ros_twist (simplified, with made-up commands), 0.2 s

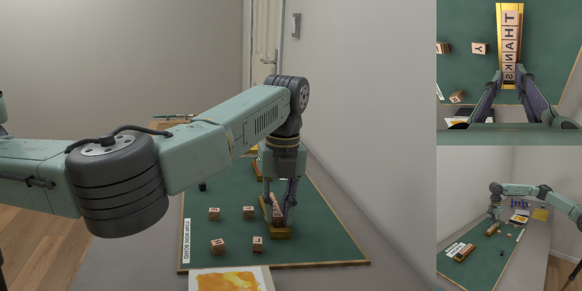R 760 75 848, -1 0 -100, 100 5 -1, 23. Base. Camera 629 -546 1226, 2 94 -35, 100 -2 -1

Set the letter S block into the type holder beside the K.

twist: {linear: {x: -0.001, y: 0.001, z: -0.002}, angular: {x: 0.00, y: -0.01, z: 0.00}}
gripper: {position: 0.000}
cmd_vel: {linear: {x: 0.000, y: 0.000}, angular: {z: 0.00}}
